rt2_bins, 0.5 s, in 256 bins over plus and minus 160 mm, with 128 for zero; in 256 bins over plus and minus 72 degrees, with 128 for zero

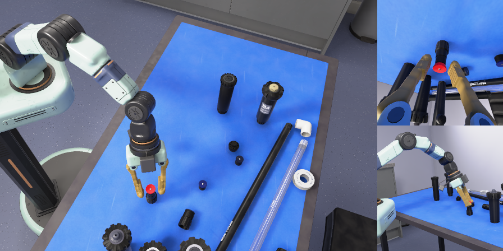R 240 -395 62, -10 -39 -91, 97 -24 0, 34. Camera 149 -726 828, 27 50 -82, 91 -42 5

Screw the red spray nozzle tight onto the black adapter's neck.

0 127 128 128 128 128 188 255
